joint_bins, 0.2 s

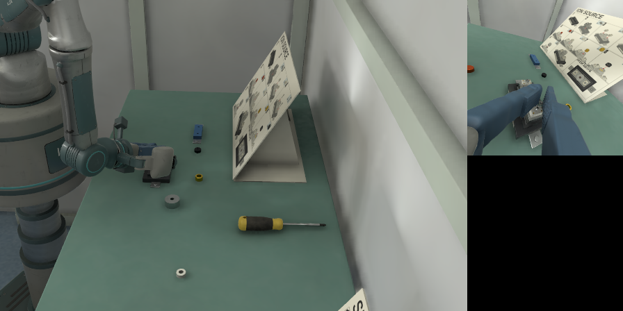R joints 26 55 128 76 66 -9, 414 56 897, 17 90 -40, 98 -14 10, 8. Torso joints 246. Camera 1051 -894 1601, -35 77 -53, 90 43 3

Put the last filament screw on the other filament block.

128 129 128 128 128 128 1 128
